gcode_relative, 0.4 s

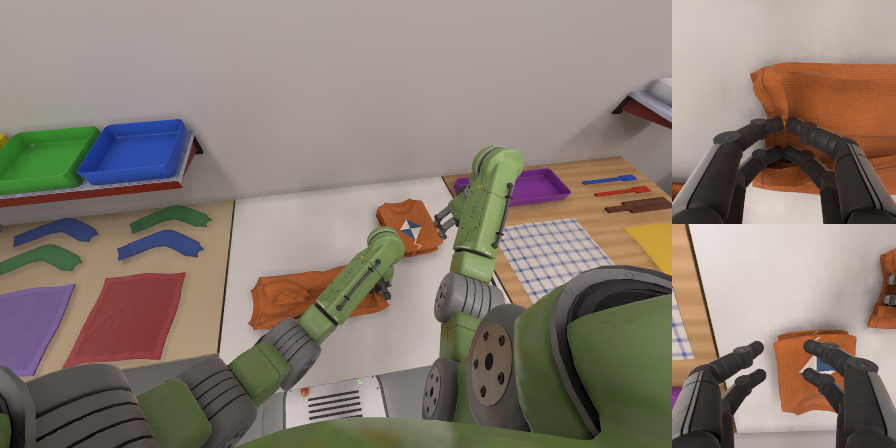R 463 -416 985, 0 1 -100, 0 100 1, 44, tips 18 -30 147, 18 30 146, -18 30 146, -18 -30 147. L 380 -170 840, 0 0 -100, -4 100 0, 1, tips 19 10 145, 18 -7 144, -18 -8 144, -18 7 144. Base. Head -8 55. Camera 104 -13 1607, 57 -8 -82, -14 -99 0

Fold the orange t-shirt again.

T2 G91 G1 X-0.4 Y6.9 Z29.3 A-1.7 B0.0 C0.4 S0.0
